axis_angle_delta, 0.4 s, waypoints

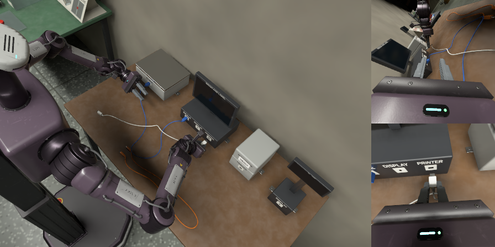R 605 -286 850, 71 0 -70, 0 -100 0, 17. L 545 82 921, -2 -99 -16, -56 15 -82, 30. Base. Camera 37 -641 2069, 41 34 -85, 73 -68 8

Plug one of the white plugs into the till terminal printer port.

right position: 0.1 0.2 0.0; rotation: 0.90 0.20 0.39 0.1; gripper: 0.0
left position: 0.0 0.0 0.0; rotation: -0.82 0.47 -0.32 0.1
base: 0.0 0.0 0.0
